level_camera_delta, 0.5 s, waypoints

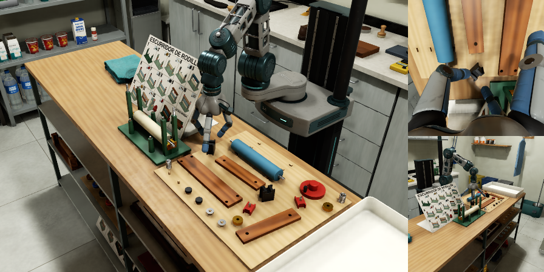R 24 777 1162, 0 100 1, -98 0 19, 40, tips 0 -29 157, 124 0 138, 0 29 157, -124 0 138. Base. Camera 875, 0 56 83, 100 0 0

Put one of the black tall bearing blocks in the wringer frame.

R499542501498501500499t500500500i500500500m500500500r500500500
